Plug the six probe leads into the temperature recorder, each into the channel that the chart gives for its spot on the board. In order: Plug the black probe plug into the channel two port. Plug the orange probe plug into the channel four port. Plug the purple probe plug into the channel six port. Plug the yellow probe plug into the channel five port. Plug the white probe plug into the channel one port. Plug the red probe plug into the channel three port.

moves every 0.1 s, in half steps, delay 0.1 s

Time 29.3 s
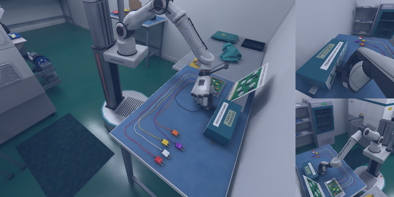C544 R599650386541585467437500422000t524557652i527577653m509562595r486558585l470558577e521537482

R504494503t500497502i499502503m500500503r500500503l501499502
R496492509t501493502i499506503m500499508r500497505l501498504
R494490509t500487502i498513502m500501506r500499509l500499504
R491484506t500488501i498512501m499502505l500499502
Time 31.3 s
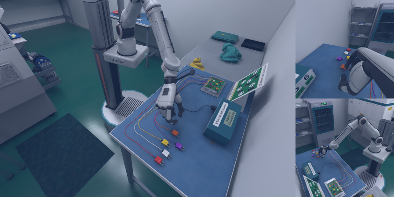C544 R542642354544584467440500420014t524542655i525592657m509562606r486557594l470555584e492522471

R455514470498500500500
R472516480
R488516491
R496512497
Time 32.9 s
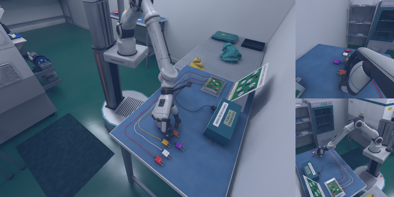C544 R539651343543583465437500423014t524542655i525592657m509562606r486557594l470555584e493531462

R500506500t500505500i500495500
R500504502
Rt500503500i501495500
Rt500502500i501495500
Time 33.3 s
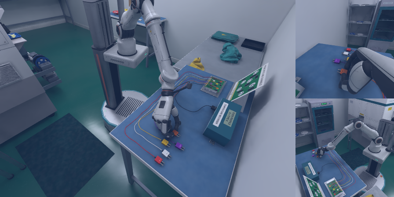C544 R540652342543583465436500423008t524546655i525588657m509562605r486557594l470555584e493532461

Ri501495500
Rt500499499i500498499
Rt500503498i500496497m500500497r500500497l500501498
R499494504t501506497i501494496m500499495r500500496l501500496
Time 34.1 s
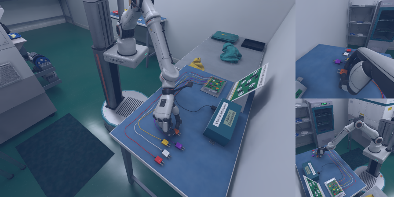C544 R541649343543583465436500423007t524545655i525585657m509561599r486557588l470557579e493531462

R530462525m500500496r499501496l500501497
R546468536m500500496r500501496l500501497
R558476545500498500500
R570486554m500501496r500501497l500501497
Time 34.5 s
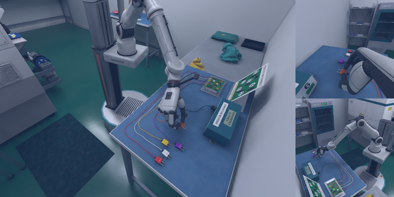C544 R548642349543583465436500423007t525546655i525586657m509561594r486558583l470558575e495527467

R576492559500498498500
R575498561m500501497r499502498
R576498559500496500500m500502498r499502498l500501499
R572498554
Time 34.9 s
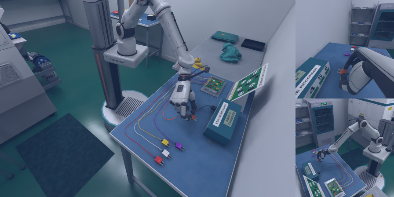C544 R565641362544583465437500422007t525546655i525586657m509563590r486559581l469559573e501525473

R565500549500498498500
R556508536500498498500
R546516524
R534522511498496498500
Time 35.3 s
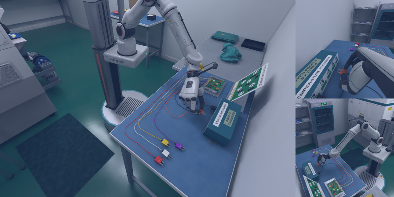C544 R579642371544583465438500421008t525546655i525586657m509564589r486560580l469560572e508527477

R522524503
R511516496
R505508497
R500502498
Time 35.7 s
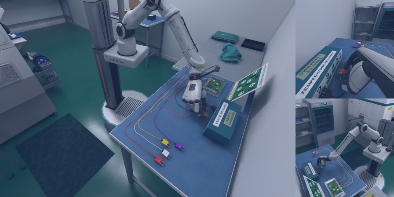C544 R584647372545582465439500421008t525546655i525586657m509564589r486560580l469560572e512531476

hold
hold
hold
R505496495500498500500
R513496488500496500500
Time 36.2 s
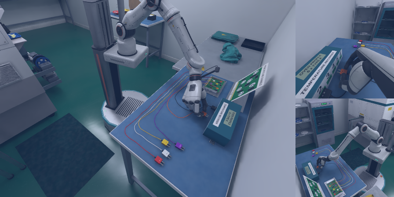C544 R584647371545582465440500420008t525546655i525586657m509564589r486560580l469560572e512532476

R513496488t500507496r500502499
R510498492500498500500
R509496494
R507498495t501510496i502491495m500500501r500500501
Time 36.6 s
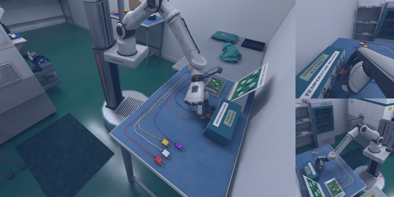C544 R587647369546582467441500419008t524545655i525585657m509564589r486561579l469560572e513534474

R507496497t502516493i503486492m500499502l501499501
R504498499t502519491i504482490m500499501
hold
R504498499t502520491i503481490m500501499r499500499l500500499
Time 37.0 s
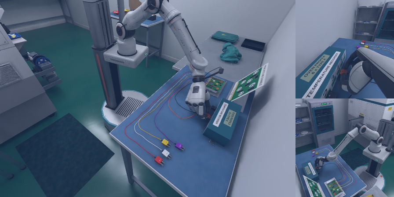C544 R588647368546582467441500419008t524546655i526585657m509563590r486561580l469559573e513535474

R508496500
R508496500
R506496499
R504498499
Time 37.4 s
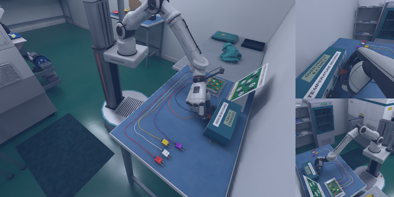C544 R589647367546582467441500419008t524546655i525586657m509564589r485561580l469559572e514536474

R506498499
R506498499
R506496499
hold
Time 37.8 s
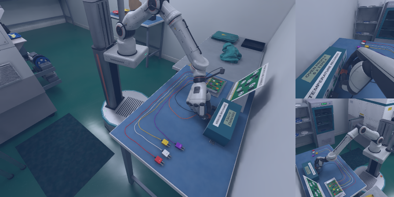C544 R589647367546582467441500419008t524546655i525586657m509564589r485561580l469559572e514536473

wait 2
R504498501t502510496i502490495
R502498502t501500500i500499500
R499496504t500499500i500501500
R494496507500500500500t500498500i500502500
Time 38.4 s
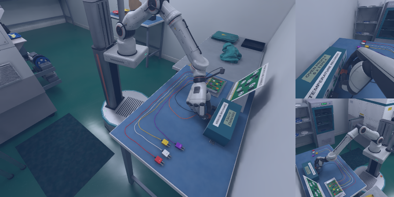C544 R589647367546582467441500419008t524546655i525585657m509564589r485561580l469559572e514536474

R485496515502502502500i500502500
R477498520503504505500t500504500i500498499m500498516r501496514l502496513
R480506516503506505500t500507500i500498499
R485518511503506505500i500499499m500499513r500498512l501498510
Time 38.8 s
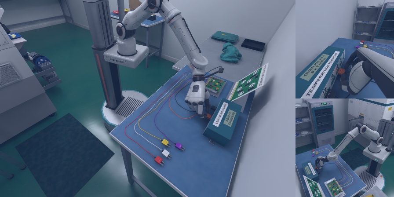C544 R587647370544583467440500420009t524545655i525587657m509563593r486559582l469558574e513534475

R492514507t500504500
Rt500502500
Rt500502500
Rt500500499i500497499
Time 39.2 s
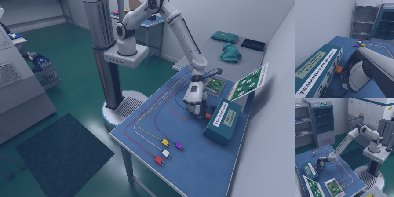C544 R585650371542585467438500422001t524552655i525586657m509562605r486557594l470555585e514535475

Rt501506496i501492496m500500497r500500497l500500497
Rt500501500i500495500m499500500r501500500l501500500
Ri500497501m500500501r500500501l500500501
R500498500t500498501i500501501r500500501l500500501
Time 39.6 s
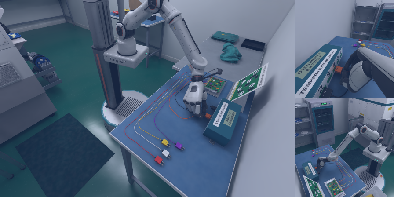C544 R585650371542585467438500422000t525555653i526581655m509562604r486557593l470555584e514535475

R504498499t501506497i501494497m500500497r500501497l500501498
R509498496t500500499i500499500m500500501r499500500l501500500
R514496491t500502499i500497499m500500499r500500499l501500499
R517496487t500501500m500500495r500500496l501501496
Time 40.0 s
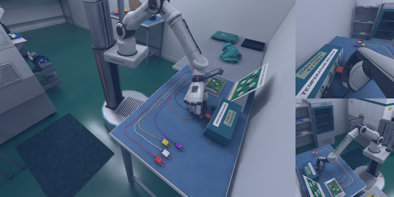C544 R586650370541585467438500422000t524557652i526579655m509561604r486557593l470556584e515535475

R523494487t501500501i500500501m500500495r500500496l501500496
R520496492m500500495r500500496l501500496
Rm500500496r500501496l500500497
R518494492m500500496r500501496l500501497
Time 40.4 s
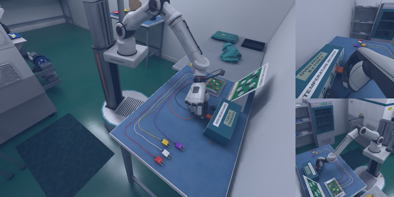C544 R587650369541585467437500422000t524557652i527578653m509562598r486557588l470556579e515537474

Rm500501497
R516494493r500501498l500501499
R506494499t501497501i500502502m500500501r500501501l500500501
R496492507t500495502i499503503m500498505r500500504l500499502
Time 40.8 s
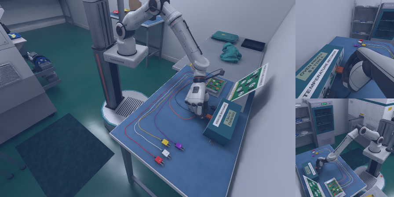C544 R587650369541585466437500422000t524557652i526578654m509563595r486558584l469557577e515537474

R494490509t500488502i498510502m500498507r500500506l500499502
R492488509t500487501i498512501m500498506r499500505l501497505
R491476506m499500503
R485464505t500495500m499501503r500500503l501499504
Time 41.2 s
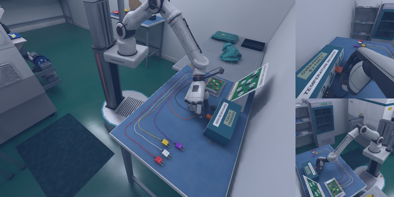C544 R586649371542585467438500422006t524547654i525587656m509560601r486558590l469556580e514535475

R471464494
R457468479m500501502r500499502l500501502
R443480461m500501502
R431490449
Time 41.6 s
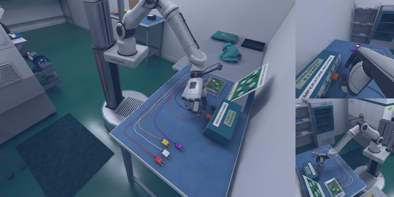C544 R580642369542585467438500422014t524542654i524592657m509561604r486558593l470555584e510530476

R423498441
R417498436498498498500
R416500433
R416500433
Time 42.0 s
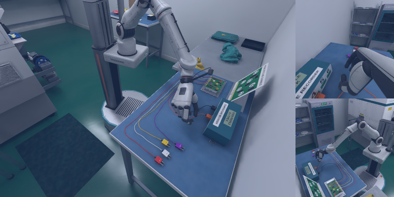C544 R562641354543584467439500421014t524542654i524592657m509561605r486557594l469555584e502528470

R420500434498500500500
R421498436
R428502444498500500500
R439506450
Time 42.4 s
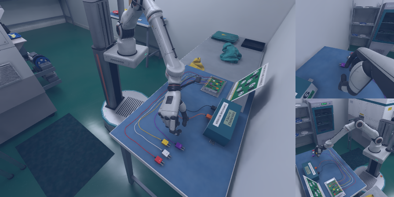C544 R545641339543584467439500420014t524542654i524592657m509561605r486557594l469555584e494530463

R455514462498500500500
R469516471
R483516484
R493510492
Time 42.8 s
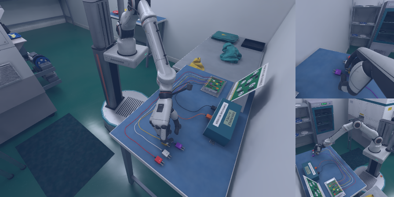C544 R536645330544584468440500420014t524542654i524592657m509561605r486557594l469555584e490534457

R500506500
hold
hold
hold
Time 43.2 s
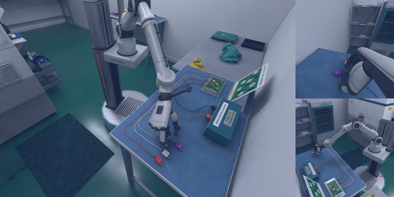C544 R536647329544584467440500420014t524542654i524592657m509561605r486557594l469555584e490535456

hold
hold
R499496504
hold
R499496504
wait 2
R504498499498498498500
R512500492
R517504487500496500500
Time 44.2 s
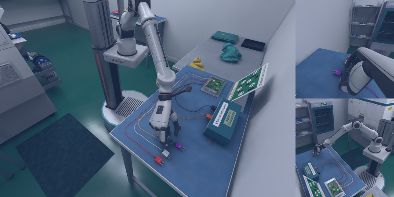C544 R536647329544583467440500420014t524542654i524592657m509561605r486557594l469555584e490536456

R521508486
R517512487500496500500
R512512490
R505512495
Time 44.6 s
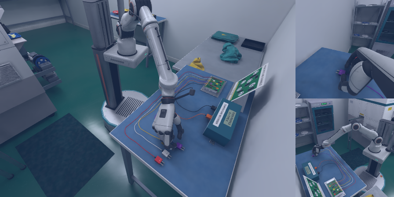C544 R541649326545584469442500418014t524542654i524592657m509561605r486557594l469555584e491540454

R502510500t500502500i500497500
R502506502t500505500i500495500
hold
R500498502i501495500
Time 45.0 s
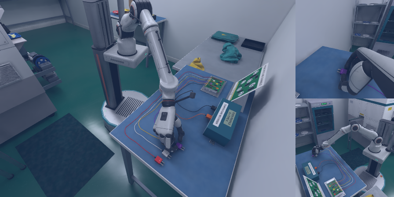C544 R542652325545583469443500418011t524544654i525590657m509561605r486557594l469555584e492543452

Ri501495500
Rt500501500i501495500
Rt500499500i500498499
Rt501502498i500497497m500500497r500500498l501501498
